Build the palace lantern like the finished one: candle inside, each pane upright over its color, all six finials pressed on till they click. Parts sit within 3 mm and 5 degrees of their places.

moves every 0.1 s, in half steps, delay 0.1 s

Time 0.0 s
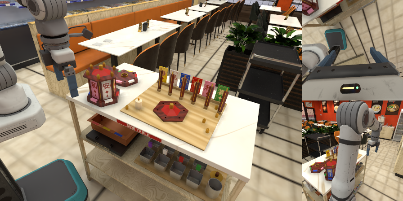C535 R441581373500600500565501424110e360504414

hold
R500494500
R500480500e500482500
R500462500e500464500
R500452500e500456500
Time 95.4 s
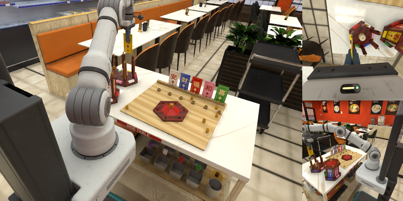C535 R470598541500600500466500406002e465538448

R500516500
R498514499
R500512500
R500506500
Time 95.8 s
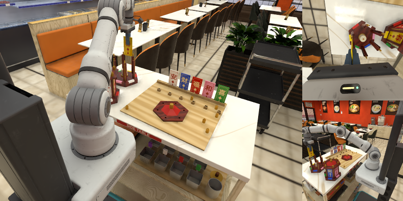C535 R470602541500600500466500406002e465538448

hold
hold
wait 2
R500518500
R500540500
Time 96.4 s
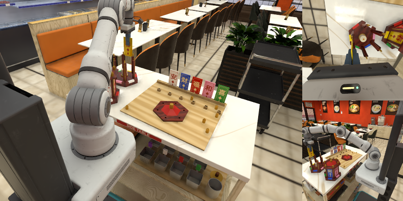C535 R470603541500600500466500406002e465538448

R500562500
R500572500
R498578499
R500576500
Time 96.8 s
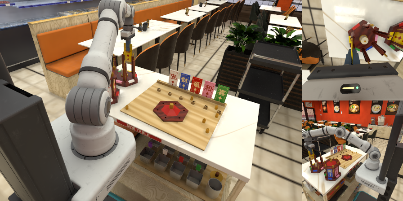C535 R470617541500600500466500406002e465541450

R500566500
R500552500
R498536499
R500524500
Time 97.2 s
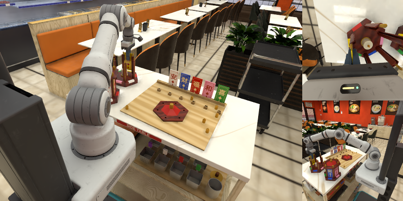C535 R470630541500600500466500406002e465545452

R500512500
hold
hold
R498500499500500500513
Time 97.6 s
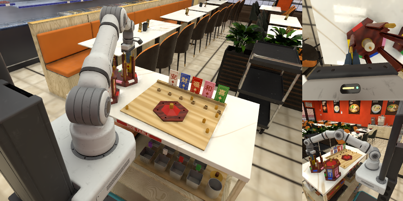C535 R470633541500600500466500406002e465546452

hold
hold
R500498500
hold
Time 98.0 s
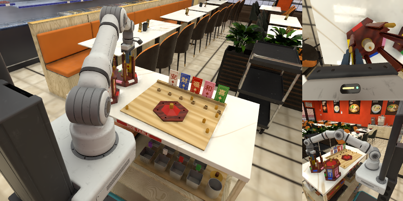C535 R470633541500600500466500406015e465546452

hold
hold
R501480498
R501462498
R500450500
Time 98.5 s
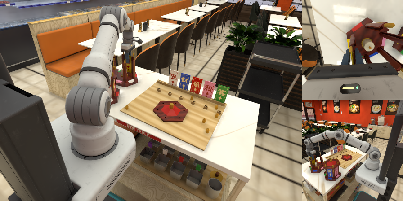C535 R470630541500600500466500406015e465544451

R501446498
R508434494500502500500
R520426483
R544440467500504500500
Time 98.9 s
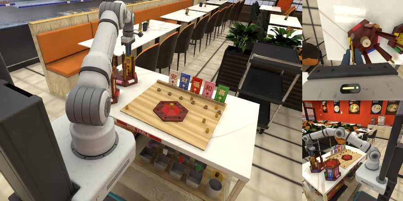C535 R472617540500600500466500406015e466538448

R570468450500506500500
R589494437500508500500
R598508429498510499509
R601514426498510499500
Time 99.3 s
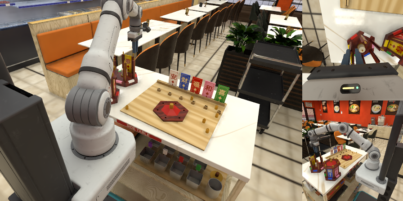C535 R487612529500600500461500408015e474527439

R603516428500508500500
R603516428500508500500
R601516426498510499500
R600516428498510499500
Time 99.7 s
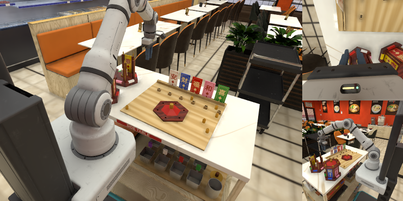C535 R507615515500600501456500410024e482521432

R601516429500508500500
R595516434500508500500
R580516442498508499500
R557516459
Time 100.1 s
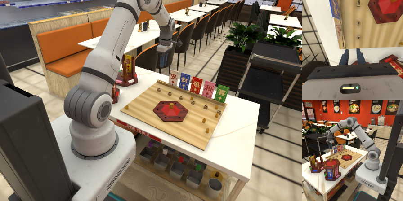C535 R530619499500600500449500414024e493518424

R535516475500502500500
R518510489500502500500
R505504497
hold
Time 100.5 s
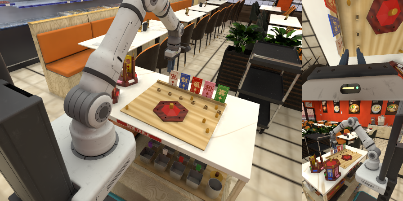C535 R537621494500600500448500415024e496518423

hold
hold
hold
hold
R512500513
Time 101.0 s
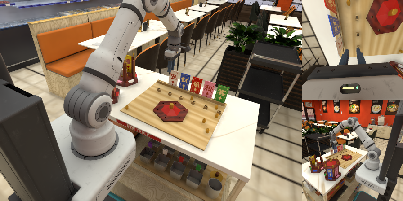C535 R537622494500600500447500415024e496518423

R526502528
R540506543
R544510546
R537524537
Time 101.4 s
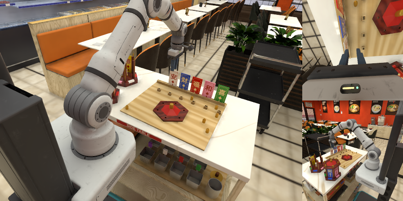C535 R544623502500600500447500415024e500527429

R523542522
R509554511
R503556503
R500548500
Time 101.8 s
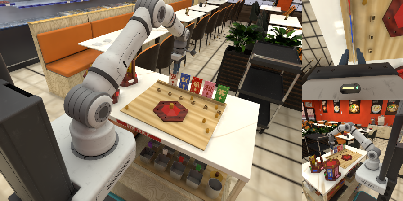C535 R547632505500600500447500415024e503533433

R500534500
R500516500
R498504499
hold
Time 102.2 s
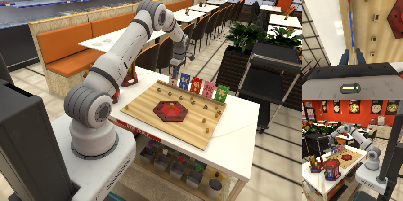C535 R548638505500600500447500415024e504536434

hold
R500500500500500500476
hold
hold
hold
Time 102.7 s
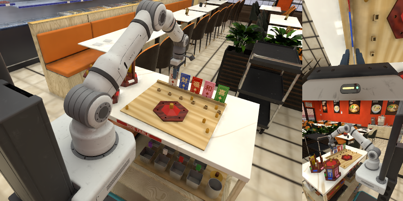C535 R547638505500600500447500415011e504536434

hold
hold
hold
hold
R500482500
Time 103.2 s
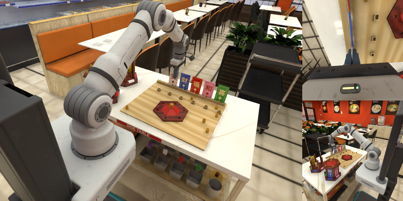C535 R547638505500600500447500415002e504536434

R500462500
R496446499501498498500
R486438501501492498500
R456432504500478500500
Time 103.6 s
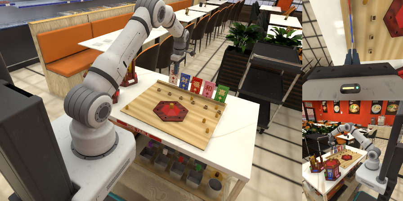C535 R546628505500600500450501414002e502531432

R428432509499464502500
R404436512499454502500
R396444513500450500500
R393448513500448500500
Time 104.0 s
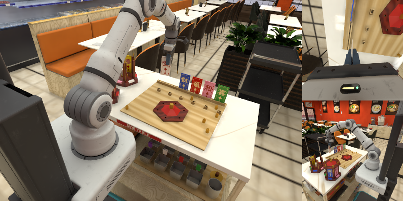C535 R528614508500600500479500402002e491521429

R393448513500446500500
R392448515499446502500
R392448515499448502500
R392448515500448500500
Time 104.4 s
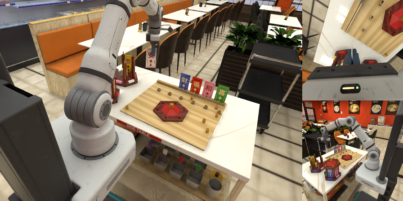C535 R504603511500600500519500402002e479515426

R393448513500448500500
R400450511500450500500
R413458512500456500500
R430470511499464502500
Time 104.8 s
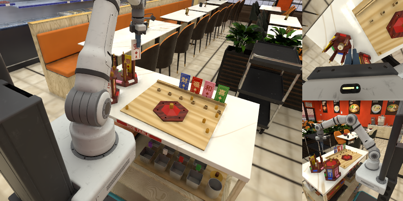C535 R483593514501600500553500415002e469511424

R447482507499474502500
R468500504500484500500
R485510503500492500500
R497510500
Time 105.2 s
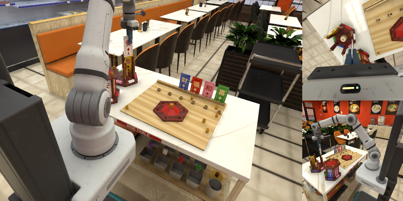C535 R475592515500600500565500424002e466511424

hold
hold
hold
R500500500
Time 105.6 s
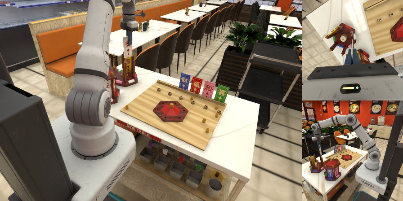C535 R475592515500600500565500424002e466511425

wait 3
R505512504
R511524509
R511532509
R506532505
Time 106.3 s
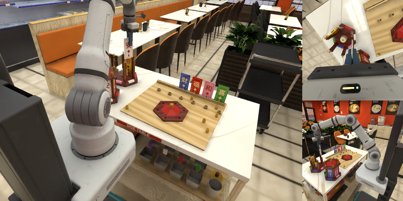C535 R476595516500600500565500424002e467512426

R502526501
R500518500
R500514500
R500512500
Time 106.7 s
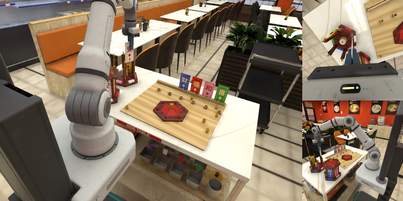C535 R477601516500600500565500424002e467514428

hold
hold
hold
R498518499
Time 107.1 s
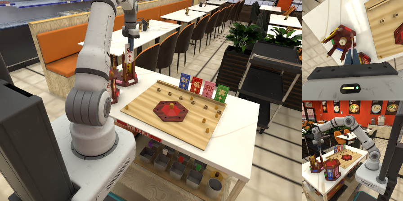C535 R477603516500600500565500424002e467515428

R498542499
R500562500
R500572500
R500576500
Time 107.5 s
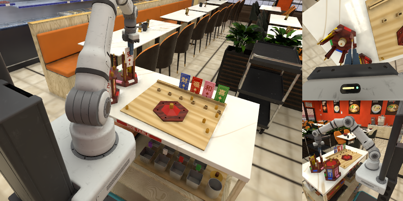C535 R477612516500600500565500424002e468518432

R500576500
R500566500
R500552500
R498536499
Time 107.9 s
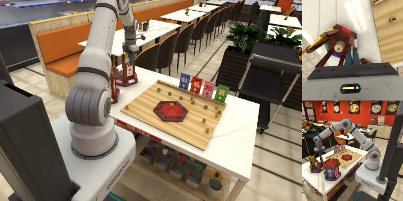C535 R477626516500600500565500424002e468522436

R498524499
R500512500
hold
hold
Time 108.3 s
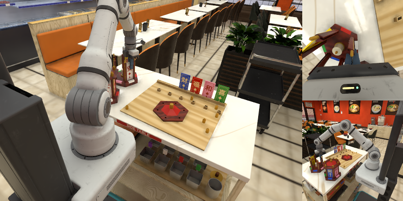C535 R477632516500600500565500424002e468524438

R501502498500500500513
hold
hold
hold
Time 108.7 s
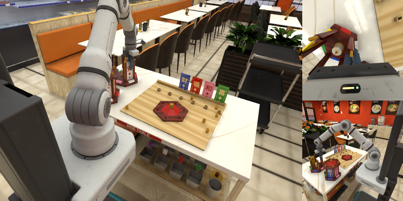C535 R477632516500600500564500424015e468524438

hold
hold
hold
R500482500
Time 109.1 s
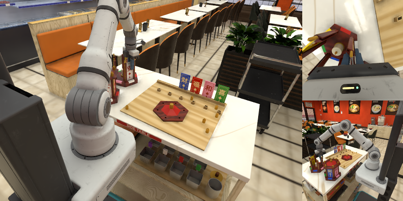C535 R477632516500600500564500424015e468524438

R500462500
R500452500
R500448497
R505438497500496500500
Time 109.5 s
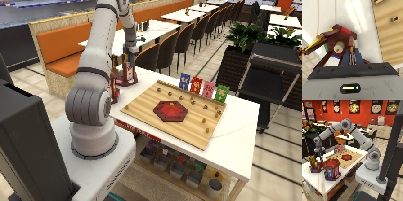C535 R477626516500600500565500424015e468522435

R517424493500488500500
R543428481500470500500
R569440470500452500500
R592464461500436500500
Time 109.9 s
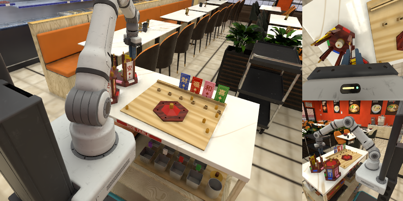C535 R483610514500600500576500435015e471514427

R606484454498426499509
R610498453498422499500
R610506453498420499500
R610510453501420498500
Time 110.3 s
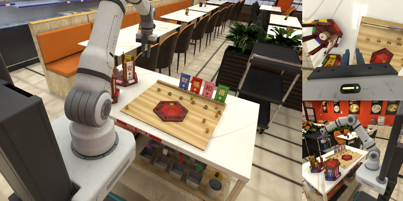C535 R503607505500600500597500476024e478512423

R610516453498420499500
R610522453498422499500
R609526454498424499500
R602530456501426498500
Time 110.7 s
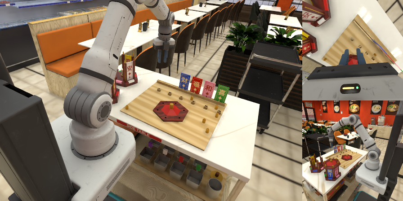C535 R529611494500600500591500541024e492513419

R594534459501432498500
R577534466498442499500
R562530474498454499500
R543524481498468499500
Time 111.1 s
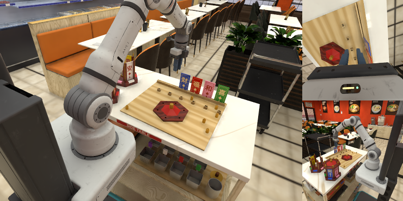C535 R548618486499600500563500578024e501517418

R526520488501482498500
R511512494501492498500
hold
hold
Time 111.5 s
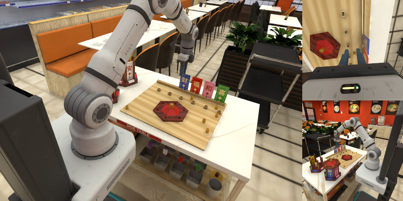C535 R553622484500600500553500585024e503519418

hold
hold
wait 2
R510500516
R521502534
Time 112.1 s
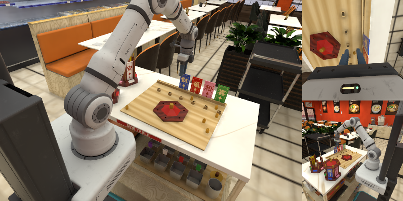C535 R553622484500600500553500585024e503519418

R530506550
R535510554
R527526542
R517542526
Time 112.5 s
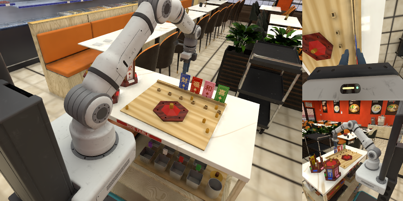C535 R560625495500600500553500585024e509530426

R508554512
R502558504
R500548500
R498534499
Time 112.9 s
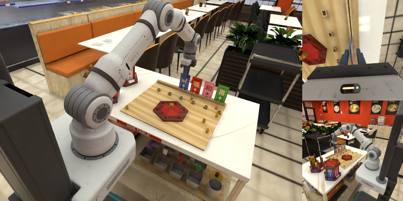C535 R561635497500600500553500585024e511535429

R500516500
hold
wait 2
R500498497500500500476
hold
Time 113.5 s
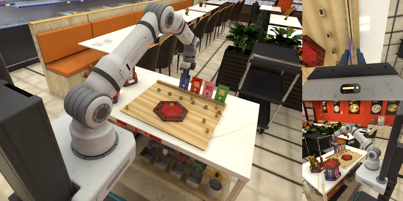C535 R561638497500600500553500585024e511537430

R500500500
hold
hold
hold
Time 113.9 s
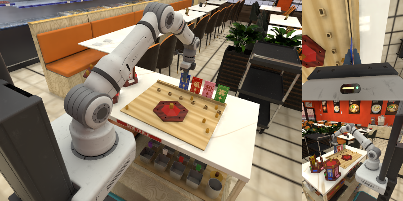C535 R561638497500600500553500585003e511537430

hold
hold
R500480500
R500462500
R494456500
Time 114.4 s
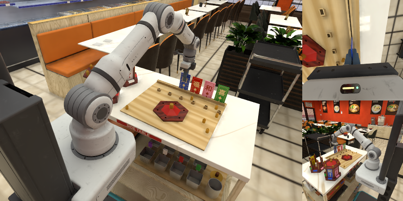C535 R561637497500600500553500585002e511536430

R485460503500504500500
R460452510500510500500
R435438517500514500500
R415428519500516500500
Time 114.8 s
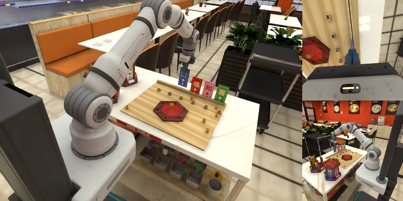C535 R555626498500600500557500582002e505528428

R408426521500520500500
R402430524499522502500
R400434524499522502500
R397440524500522500500
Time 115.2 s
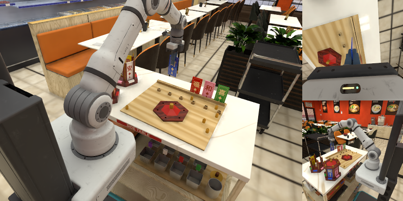C535 R535610503500600500568500573002e492519425

R395442526502522501500
R393446526502522501500
R390452526499522502500
R389458528499524502500
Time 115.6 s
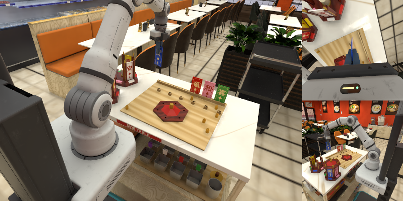C535 R512598509501600500580499560002e481513424

R387462529502524501500
R386466528502524501500
R383470528500526500500
R382480530500526500500
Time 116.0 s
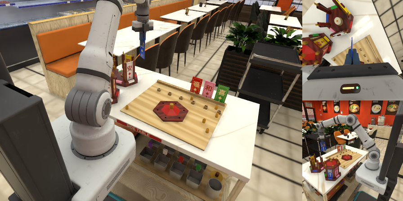C535 R488590515500600500589500545002e470512425

R383488531502524501500
R386496528500524503500
R390504526500524503500
R408508524500520500500
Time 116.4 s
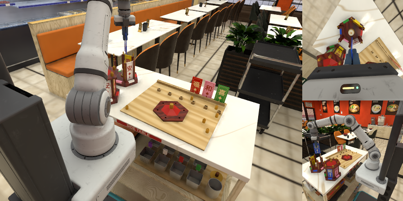C535 R463588521500600500596500527002e460515430

R429512518500516500500
R460516510
R483518504502504501500
R496512502
